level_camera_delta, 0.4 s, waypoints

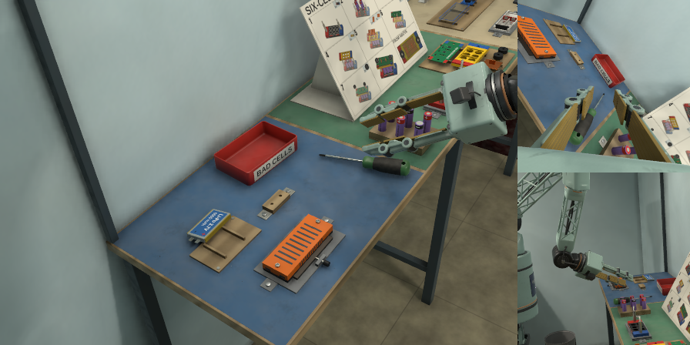R 184 662 910, -81 49 32, 2 -52 85, 50. Base. Camera 771, -5 63 77, 100 8 0

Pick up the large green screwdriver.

R542529500458527539500 B500500500
